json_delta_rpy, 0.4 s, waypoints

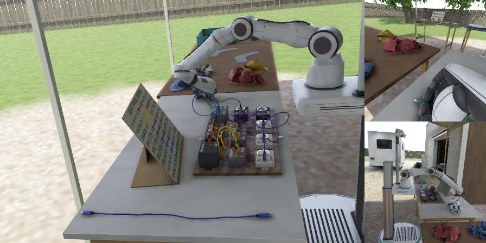R 640 -432 -2, 16 -47 -87, -95 -32 0, 0, tips 25 51 154, 26 78 156, 10 62 94, -14 58 84, -30 58 76. Base. Camera 337 1661 687, 20 -91 -36, -98 -17 -11

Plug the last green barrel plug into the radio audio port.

{"arm": {"position": {"x": -0.8, "y": 2.5, "z": 16.4}, "thumb": {"thumb_x": 0.3, "thumb_y": 5.1, "thumb_z": -0.7}, "index": {"index_x": 0.4, "index_y": -5.3, "index_z": -1.5}, "middle": {"middle_x": 0.0, "middle_y": 1.1, "middle_z": -5.0}, "ring": {"ring_x": -0.9, "ring_y": 2.2, "ring_z": -3.6}, "little": {"little_x": 0.0, "little_y": 1.0, "little_z": -3.0}}, "base": {"forward": 0.0, "left": -0.2, "turn_left": 0.0}}
